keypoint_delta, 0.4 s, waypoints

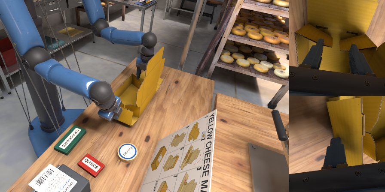R -55 587 554, 18 90 40, 36 -44 82, 0. L 69 561 835, 1 100 0, 92 0 -40, 54. Base. Camera 643, 8 63 77, 99 -13 0

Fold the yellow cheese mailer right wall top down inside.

R513476524481521461517477543 L500512500494500501503499498 B500500500
